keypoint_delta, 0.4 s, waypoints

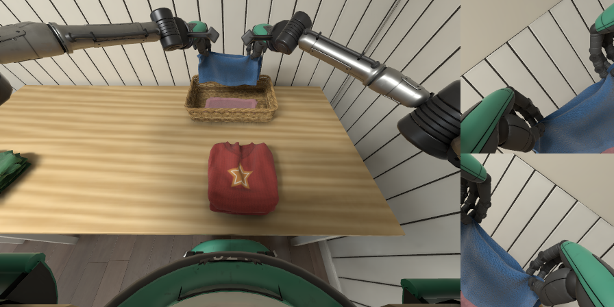R 83 252 611, -15 87 47, -19 -49 85, 0, tips 18 44 122, 28 57 126, 4 60 126, -13 52 122, -28 54 109. L -84 246 615, 15 87 47, -18 49 -85, 1, tips 16 -46 121, 19 -63 126, 4 -60 125, -12 -54 122, -27 -56 109. Base. Head 0 49. Camera 499, 0 82 57, 100 0 0

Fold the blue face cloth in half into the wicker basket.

R502500500t501526485i492481491m500487494r500500500l500499500 L502500500500497504498502497t503475486i501523491m501510495r500499500l500500500 B500500500 E500500
